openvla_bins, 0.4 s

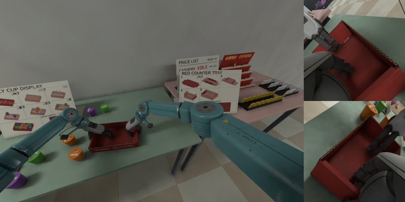R -101 205 633, 14 75 65, -98 19 -1, 27, tips 15 26 124, 21 68 126, 4 68 126. L -306 226 616, -4 76 64, -99 5 -11, 96, tips 15 12 123, 22 -106 124, 4 -106 125. Base. Camera 1386, 0 -77 -64

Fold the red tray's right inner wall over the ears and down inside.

128 128 128 128 128 128 23 128 134 127 128 124 127 128 126 127 128 128 128 128 128 128 255 128 128 128 128 128 128 128 128 128 128 128 128
